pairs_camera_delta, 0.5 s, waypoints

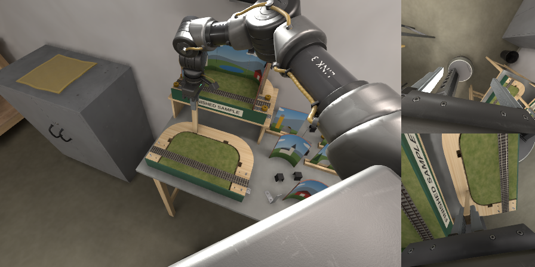R -24 -112 772, -1 62 79, -38 73 -57, 11. L -478 146 228, 0 61 79, 21 -77 60, 110. Base. Head -23 52. Camera 767, 0 -62 -79

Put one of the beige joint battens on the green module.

R: position x=+0 y=+9 z=+11 rotation rx=+0.0 ry=+0.3 rz=+0.4 grip=-11 | L: position x=+0 y=+0 z=+0 | base forward=+0 left=+0 turn_left=+0.0 | head pan=+0.1 tilt=+0.0
